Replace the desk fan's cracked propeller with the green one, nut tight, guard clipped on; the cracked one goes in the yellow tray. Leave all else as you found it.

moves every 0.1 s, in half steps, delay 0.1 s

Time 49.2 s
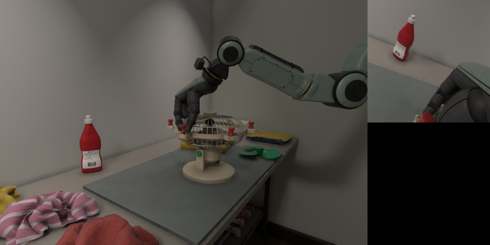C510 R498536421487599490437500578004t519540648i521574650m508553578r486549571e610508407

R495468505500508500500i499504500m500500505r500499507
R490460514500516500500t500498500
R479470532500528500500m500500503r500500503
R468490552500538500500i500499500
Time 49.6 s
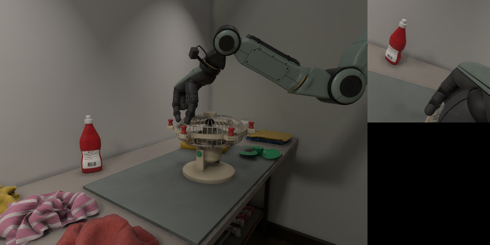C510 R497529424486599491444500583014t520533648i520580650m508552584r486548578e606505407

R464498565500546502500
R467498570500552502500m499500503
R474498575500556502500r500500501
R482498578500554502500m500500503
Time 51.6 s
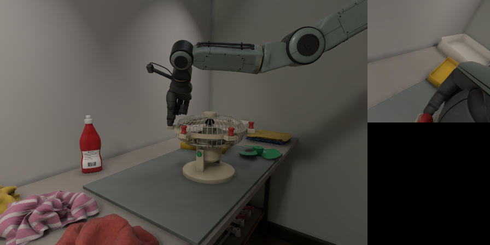C510 R486538456480598503518501598007t520537648i521575650m508553590r486548580e581478415

R502502500501500506500t500503500i500496500
R500500500501500506500t499503500i499501500
R500500498501500506500t499504500
R500500500501500506500t500499500i500498500
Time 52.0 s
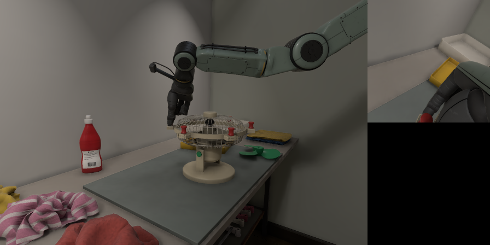C510 R486538456475597504518501598004t519540649i521574650m508553590r486548580e584482415

R502500500503500506500t501506498i502489497m500500498r500500498
R502500500501500506500t502512496i503483495m500499496r500500496
R502500500501500506500t501510497i502488496
R502500500501500508500t502511497i502487496m500500496r500500496
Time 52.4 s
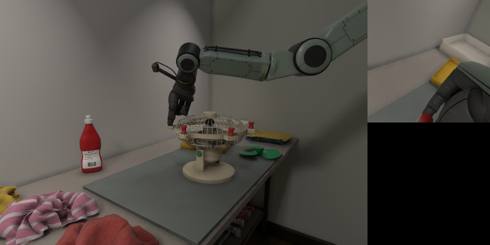C510 R486538456471596505518501598001t520542648i522571650m508552587r486548577e587485414

R504500497503500518500t502512496m500500496r500500497
R504502497504500528500i502487496m500500496r500500497
R504500497505500519500t502513496i502486495m500500496r500501497
R504504497501500508500t502514495i502484494m500500496r501501497
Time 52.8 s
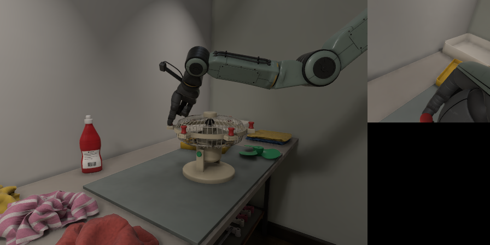C510 R486537456458590508518500598000t519542648i522571650m508552582r486548573e593493413

Rt502516494i503482493m500500496r501501497
Rt503518494i504481493m500500497r500501497
R500506498498502498500t502514496i502486495
R498504498496502486500t501505499i500495499m500500501r500500501
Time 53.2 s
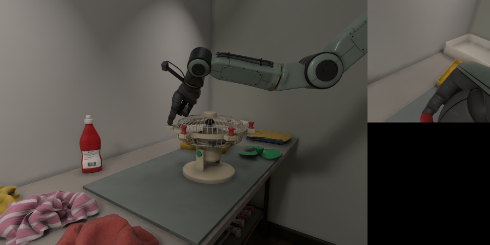C510 R486537456457590508518500598000t519543647i523570650m508552578r486550570e595494413

R494500501494502473500t500499500i499500500m500500502
R494498501494500473500i500501500r500499502
R496496501497500478500t500499500
R498496500497500484500t501499500i500500499
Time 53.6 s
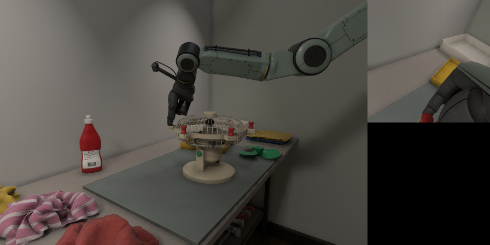C510 R486538456473596505518500598003t519541648i521573650m508552579r486549571e586485414

R498494500498500486500t500497500i499502500
R500484500t501493500i499506500m500500503r500500502
R498472500500502498500t500493500i499507500m500498504r500499505
R504464510500508500500i499505500m500498505r500499506
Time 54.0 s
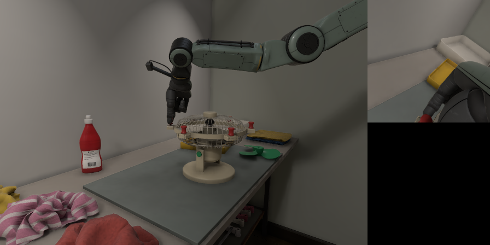C510 R486535456481598504519500598009t519536648i521576650m508552581r486549573e581477415

R512460522500516502500m500499504r500500505
R526474547503528504500r500500503
R539492569503540506500t500500501m500500503r500500502
R555500578503550508500m500501502
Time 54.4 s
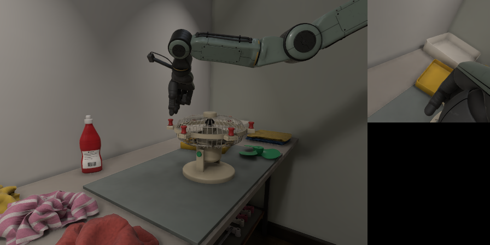C510 R490529463479598508535499594014t519533648i520580650m508551586r486548579e580475417

R567502576505556507500m500501502
R573502565505552505500m500501502
R571504553505544505500m500501502
R550520535503534504500
